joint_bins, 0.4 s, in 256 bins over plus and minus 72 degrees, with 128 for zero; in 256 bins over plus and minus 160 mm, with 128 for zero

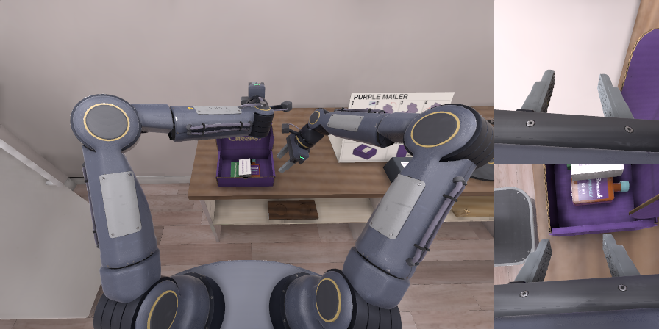R joints 11 40 14 89 -2 52 -90, 521 -133 916, -1 47 -89, 100 1 0, 61. L joints -9 48 39 89 -127 62 12, 656 -27 1128, 97 1 -26, -26 0 -97, 51. Torso joints 504. Base. Head 0 52. Camera 48 -1 1511, 61 0 -79, 0 -100 0

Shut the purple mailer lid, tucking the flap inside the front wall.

126 137 127 123 127 125 129 141 128 129 127 133 124 131 134 119 128 128 128 128 128 128
